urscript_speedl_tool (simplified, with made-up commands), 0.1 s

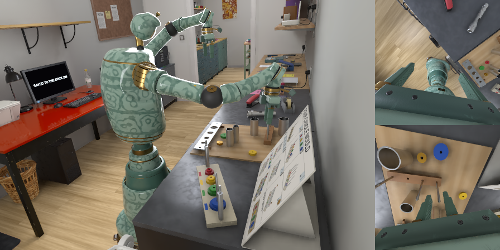R 323 442 1048, -10 100 -1, 0 -1 -100, 28. L 108 201 1543, 0 100 0, 24 0 -97, 110. Base. Camera 569, -3 38 92, 100 8 0

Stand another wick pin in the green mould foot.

right: speedl(in_tool([0.000, 0.002, 0.069, 0.00, 0.00, 0.00]), a=5)
right: rq_move(190)
left: speedl(in_tool([0.000, 0.000, 0.000, 0.00, 0.00, 0.00]), a=5)
left: rq_move(0)
set_base([0.000, 0.000, 0.00])
